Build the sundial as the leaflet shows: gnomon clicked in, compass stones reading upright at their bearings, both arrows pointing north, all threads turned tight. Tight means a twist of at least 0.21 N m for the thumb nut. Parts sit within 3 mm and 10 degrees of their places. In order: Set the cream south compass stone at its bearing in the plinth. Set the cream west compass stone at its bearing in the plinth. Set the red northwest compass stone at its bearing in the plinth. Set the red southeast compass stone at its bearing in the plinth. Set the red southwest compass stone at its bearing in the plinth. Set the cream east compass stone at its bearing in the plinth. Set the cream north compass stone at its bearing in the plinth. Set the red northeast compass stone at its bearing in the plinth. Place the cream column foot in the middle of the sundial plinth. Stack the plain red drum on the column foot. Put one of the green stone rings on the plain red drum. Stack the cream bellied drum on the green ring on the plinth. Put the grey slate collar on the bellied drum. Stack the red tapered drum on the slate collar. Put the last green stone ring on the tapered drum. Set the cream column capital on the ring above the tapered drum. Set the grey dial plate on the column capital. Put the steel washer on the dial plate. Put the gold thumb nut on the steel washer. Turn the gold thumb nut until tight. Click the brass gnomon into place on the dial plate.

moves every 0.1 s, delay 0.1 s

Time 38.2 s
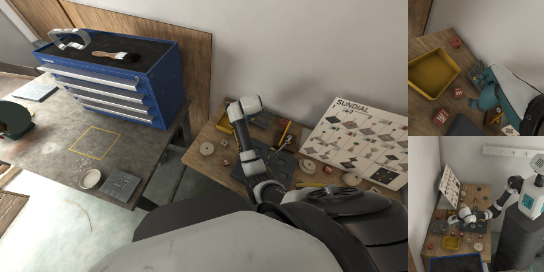C555 R557644372518598495527500596027t515518624i515576625m506544574r490541566l478539559e548625277

R498520498499468494500
R499521498500470495500
R499520498501475496500
R499518498501483497500
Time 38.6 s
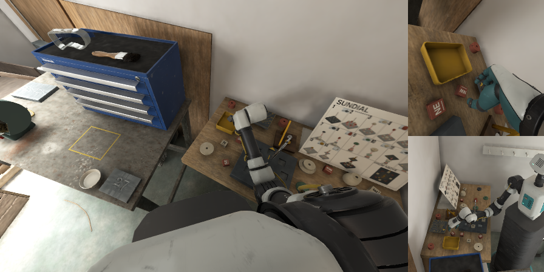C555 R556652372526597503487500599027t515518624i515576625m506544574r490540566l478539559e555626271

R499514498500490498500
R499508499
hold
hold
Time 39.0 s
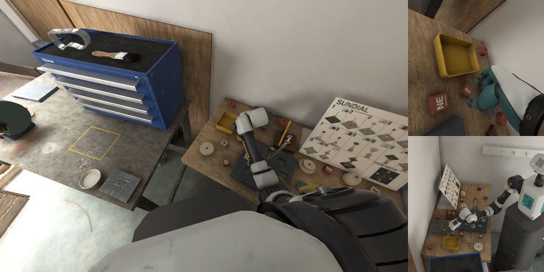C555 R557657372527596506478500598027t515518624i515576625m506544574r490540566l478539559e556626269

hold
R499498499
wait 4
R499499500
hold
hold
R499498500
hold
hold
R499506499
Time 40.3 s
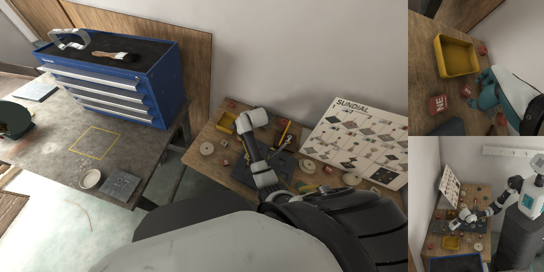C555 R556657372527596505479500598027t515518624i515576625m506544574r490540566l478539559e556626269

R499513499
R499517499
R499514500
R499508500
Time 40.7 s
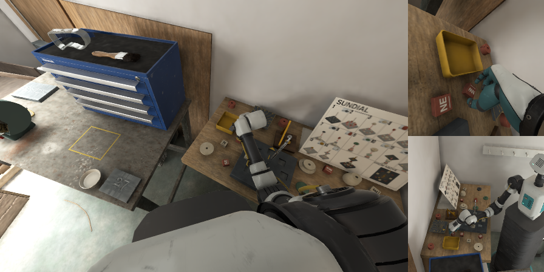C555 R556662372527596505479501598027t515518624i515576625m506544574r490540566l478539559e555627268

hold
hold
hold
Rt500505500i500495500
hold
